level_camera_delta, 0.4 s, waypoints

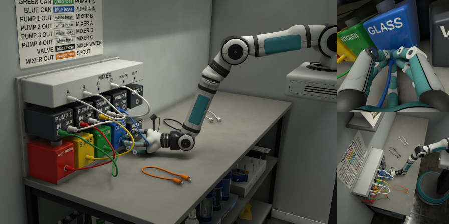R -156 592 1518, -99 9 12, 11 96 25, 11, tips 0 -15 145, 13 -5 144, 7 11 145, -8 11 146, -14 -7 145. Base. Camera 641, 1 29 96, 100 -3 0

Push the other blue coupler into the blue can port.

R507493499500501499534t500487501i515496502m510513502r487516501l483497502 B500500501
